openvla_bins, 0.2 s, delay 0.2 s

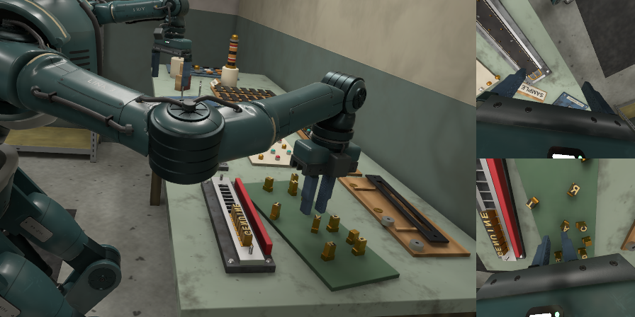R 135 85 750, -15 92 36, 89 -3 46, 22. L -209 -247 1276, -15 92 36, -82 -32 47, 110. Base. Camera 1201, 14 -92 -36

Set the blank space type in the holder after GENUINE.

144 133 128 129 121 125 52 128 128 128 128 128 128 255 128 128 128
